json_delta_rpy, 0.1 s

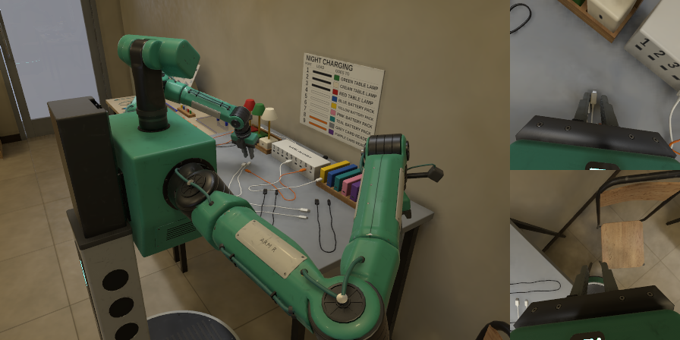R 427 -485 217, 21 -14 -97, -57 -82 0, 25. L 577 372 46, 31 16 -94, 45 -89 0, 21. Base. Camera -223 -883 723, 49 74 -45, 83 -55 1

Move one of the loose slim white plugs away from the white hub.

{"left": {"position": {"x": 0.5, "y": 0.3, "z": -7.3}, "rotation": {"roll": -0.4, "pitch": 0.8, "yaw": 1.0}}}
